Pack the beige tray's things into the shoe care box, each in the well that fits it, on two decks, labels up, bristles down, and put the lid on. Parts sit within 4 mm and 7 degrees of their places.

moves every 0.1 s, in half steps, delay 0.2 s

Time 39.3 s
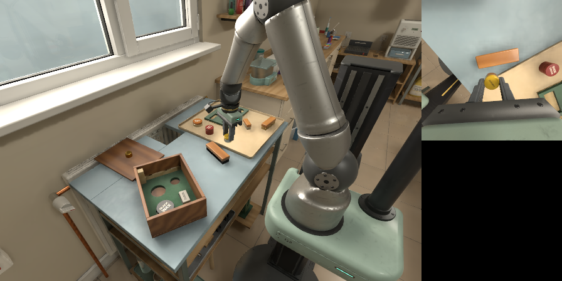C537 R514632428500600501452499588033e534508367

R421480434e489498455
R420480436500496500500e489500458
R420480436e490500462
R423482436499496501500e489500466
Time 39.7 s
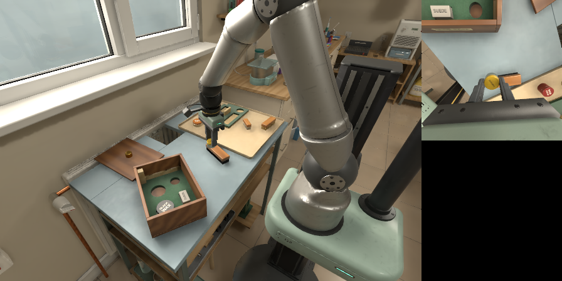C537 R497628413501600500450500587033e532507357

R421484434499496501500
R421486434500496500500
R425498439
R434512444499498501500
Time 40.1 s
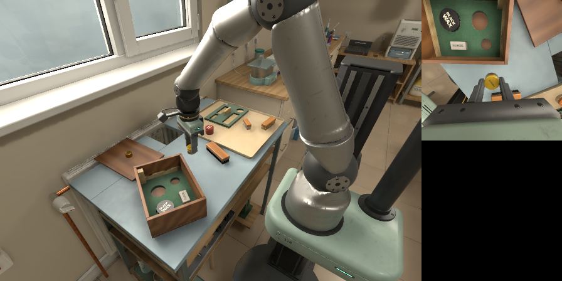C537 R479624399500600500448500585033e529508350

R459526467499498501500
R485530490
R497520500
hold
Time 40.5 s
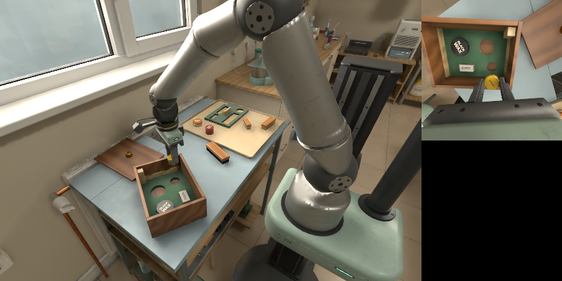C537 R467627389500600500446500584033e522511347

hold
hold
hold
R500524500499500504500
R500552500494500508500
